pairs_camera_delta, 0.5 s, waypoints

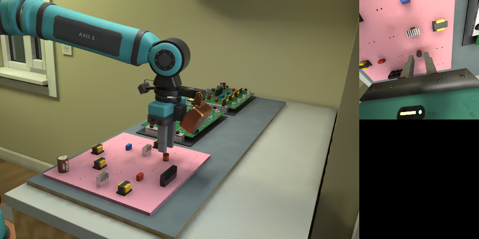R -35 65 851, -5 94 33, 46 -27 85, 26. Camera 409, 5 -94 -33

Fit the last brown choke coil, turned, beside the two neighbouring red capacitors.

position x=-1 y=+25 z=+9
